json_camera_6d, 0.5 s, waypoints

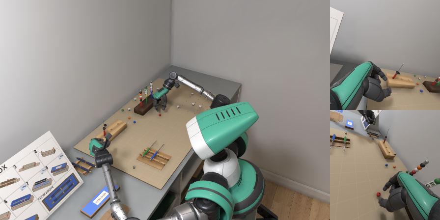R -28 -7 1782, 6 91 42, -95 18 -27, 12, tips 15 28 125, 15 66 126, 6 44 74, -10 40 66, -22 39 60. L -300 157 1428, 27 -8 96, 93 28 -24, 11, tips 15 -28 125, 15 -66 125, 6 -43 74, -10 -41 66, -22 -39 60. Base. Camera 1092, 1 -81 -58
{"right": {"position": [-0.028, -0.007, 1.782], "rotation": [0.317, 0.377, -0.870, -0.946, 0.184, -0.265], "gripper": 0.012, "thumb": [0.015, 0.028, 0.125], "index": [0.015, 0.066, 0.126], "middle": [0.006, 0.044, 0.074], "ring": [-0.010, 0.040, 0.066], "little": [-0.022, 0.039, 0.060]}, "left": {"position": [-0.300, 0.157, 1.428], "rotation": [0.255, -0.955, -0.149, 0.929, 0.285, -0.236], "gripper": 0.011, "thumb": [0.015, -0.028, 0.125], "index": [0.015, -0.066, 0.125], "middle": [0.006, -0.043, 0.074], "ring": [-0.010, -0.041, 0.066], "little": [-0.022, -0.039, 0.060]}, "base": [0.000, 0.000, 0.000]}

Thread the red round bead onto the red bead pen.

{"right": {"position": [-0.033, 0.025, 1.795], "rotation": [0.317, 0.377, -0.870, -0.947, 0.184, -0.265], "gripper": 0.011, "thumb": [0.015, 0.028, 0.125], "index": [0.015, 0.064, 0.126], "middle": [0.006, 0.043, 0.074], "ring": [-0.010, 0.040, 0.066], "little": [-0.021, 0.039, 0.060]}, "left": {"position": [-0.301, 0.157, 1.428], "rotation": [0.255, -0.955, -0.149, 0.929, 0.284, -0.236], "gripper": 0.012, "thumb": [0.015, -0.028, 0.125], "index": [0.015, -0.066, 0.125], "middle": [0.006, -0.043, 0.074], "ring": [-0.010, -0.041, 0.066], "little": [-0.021, -0.039, 0.059]}, "base": [0.000, 0.000, 0.000]}
